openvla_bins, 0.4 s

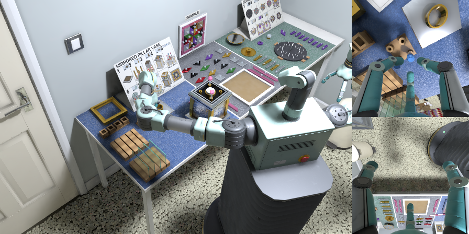R 822 -142 1612, -1 69 73, -98 15 -15, 142, tips 0 -82 147, 71 41 147, -71 41 147. L -141 -25 1751, -1 68 73, 74 -49 46, 34, tips 0 25 147, 22 -12 146, -22 -13 147. Base. Camera 1329, 1 -68 -73

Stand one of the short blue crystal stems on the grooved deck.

128 128 128 128 128 128 255 128 128 128 128 128 128 128 128 128 129 140 140 128 128 128 61 128 128 128 128 128 128 128 128 128 128 128 128
